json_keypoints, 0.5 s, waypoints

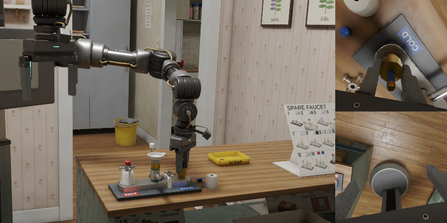R 599 -156 397, 0 0 -100, 0 -100 0, 110. L 547 414 72, 0 0 -100, 17 -99 0, 32. Base. Camera 1433 -717 550, -64 75 -19, 76 65 4
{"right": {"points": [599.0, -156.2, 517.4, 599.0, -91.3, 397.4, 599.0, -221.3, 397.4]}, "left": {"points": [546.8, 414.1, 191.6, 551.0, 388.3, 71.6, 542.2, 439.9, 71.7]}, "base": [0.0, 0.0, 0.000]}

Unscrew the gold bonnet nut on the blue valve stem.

{"right": {"points": [599.3, -156.6, 517.2, 599.3, -91.6, 397.2, 599.3, -221.6, 397.2]}, "left": {"points": [546.3, 413.0, 192.1, 560.1, 382.1, 72.0, 533.7, 444.6, 72.1]}, "base": [0.0, 0.0, 0.001]}
